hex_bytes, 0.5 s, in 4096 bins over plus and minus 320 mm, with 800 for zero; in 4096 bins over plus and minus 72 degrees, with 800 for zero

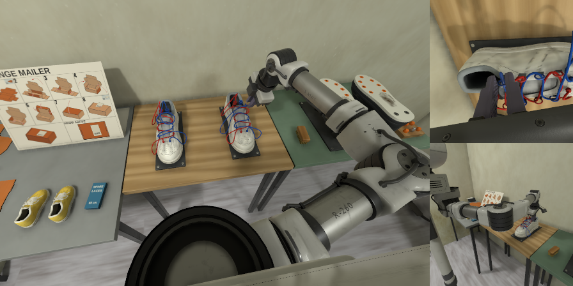R 140 480 555, -20 92 33, 23 37 -90, 13. Base. Head -9 54. Camera 618, 0 80 59, 100 0 0

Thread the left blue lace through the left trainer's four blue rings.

815800878800774808E2A800800800800800
